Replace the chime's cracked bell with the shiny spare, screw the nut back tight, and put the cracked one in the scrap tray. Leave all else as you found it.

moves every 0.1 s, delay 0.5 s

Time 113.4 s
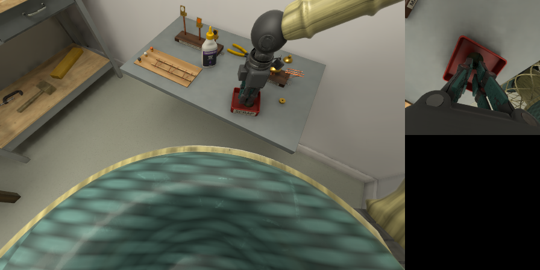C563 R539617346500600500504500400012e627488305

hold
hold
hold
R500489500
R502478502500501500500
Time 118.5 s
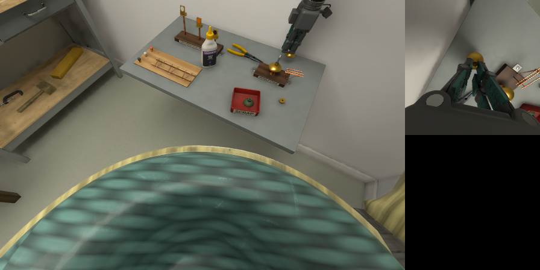C563 R587608405500600500483500401011e640505308

R476486474499494500500
R484500483499496500500
R491510492500497501500
R497509498
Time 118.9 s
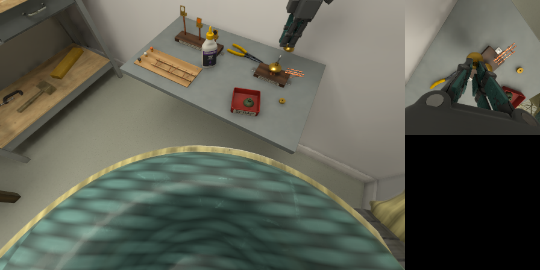C563 R577595394500600501494501400011e641498300

R499503499
hold
hold
R500500500
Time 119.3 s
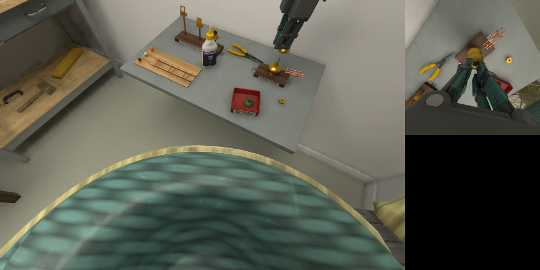C563 R567590383501600500503500400011e641493296

hold
hold
hold
R500502500
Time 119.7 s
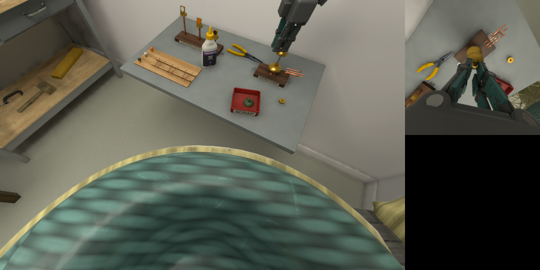C563 R567592383500600501504501400011e641494296

R500504500
R500506500
R499506500
R499504500
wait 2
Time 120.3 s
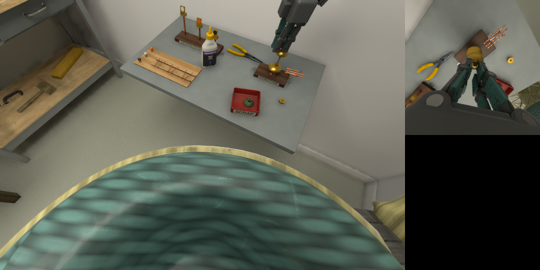C563 R567592383500600500504500400011e641494296

hold
hold
R500506500
R500513500
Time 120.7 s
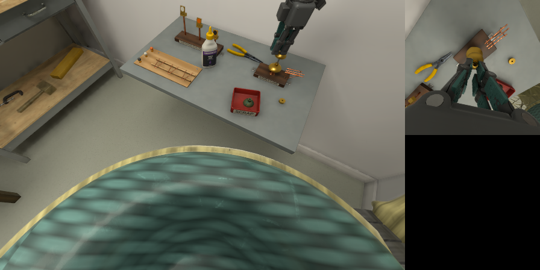C563 R567595383500600500504500400011e641495297

R500516500e500506507
R499515500e500506506
R499511500e500505505
R499507500e500503503
Re499501502
hold
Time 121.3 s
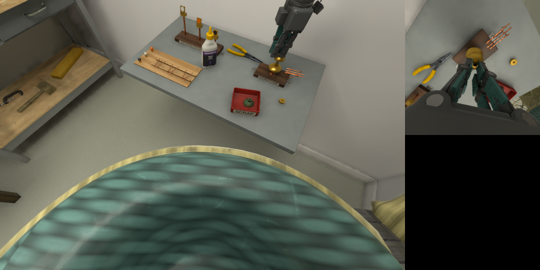C563 R567598383500600500504500400011e641495298

hold
R500500500
hold
hold
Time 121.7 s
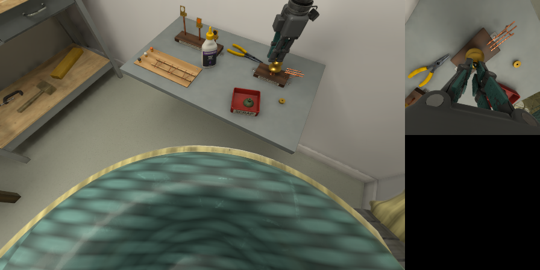C563 R567602383500600500504500400011e641497300

hold
R499500500500500500524
hold
hold
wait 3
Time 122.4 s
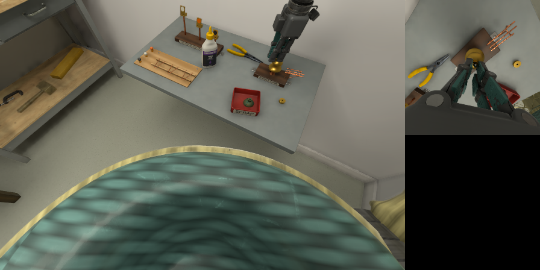C563 R567602383500600500504500400012e641497300

R500490500
R500481500500499499500
R499479499500495499500
R499483497500490500500
R504491485500486500500
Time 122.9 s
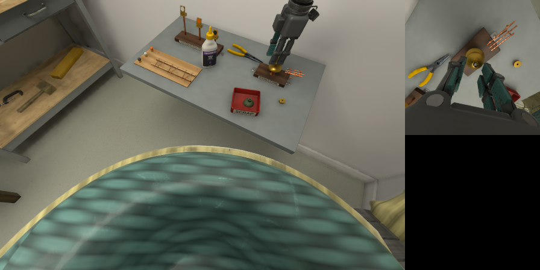C563 R567602383500600500504500400036e641497300

R507497471500484500500e522508479
R506500468500483500500e523511479
R505504473500483500500
R504508477499483500500
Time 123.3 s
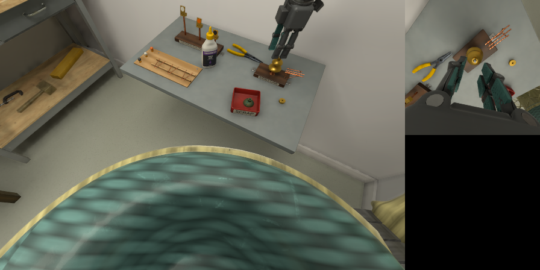C563 R567595383500600500509500400036e641495298

R504508478499483500500
R505509478500483500500
R504511478500483500500
R504513479500483500500e514515491
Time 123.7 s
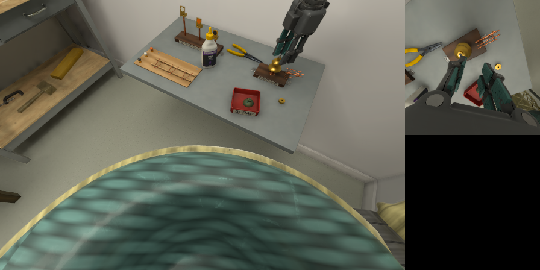C563 R569594372500600501533501405036e648498290

R504515481500483499500e514516492
R504516482500483499500
R503516482500483500500
R503517483499483500500
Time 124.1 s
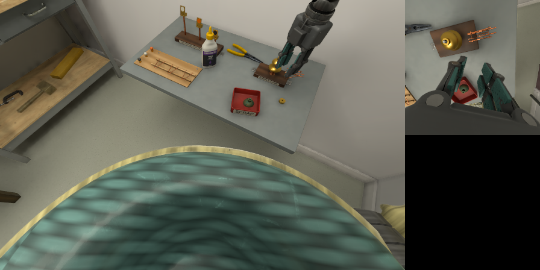C563 R571597363500600501553501415036e655502284

R503519486499483500500
R502520491500485500500
R501518495500488500500
R500510497500492500500
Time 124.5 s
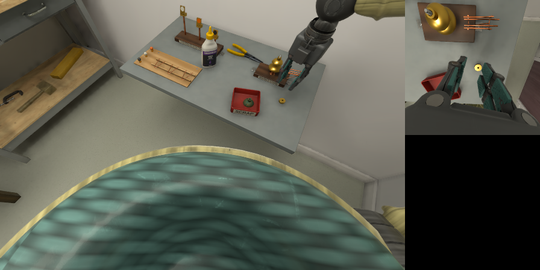C563 R573604354500600501575500434036e660508280

R499503499
hold
hold
hold
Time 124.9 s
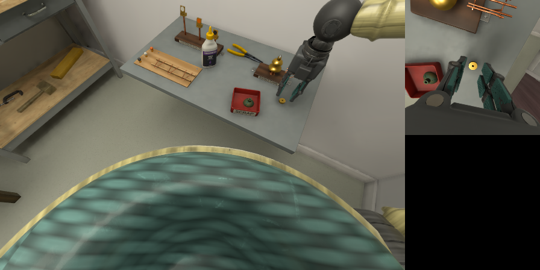C563 R574612349500600500587500452036e664514279

R500507500e500505504
R499515500e501507507
R499518500e500506508
R500514500500500500494e499504506
R500508500e499502503
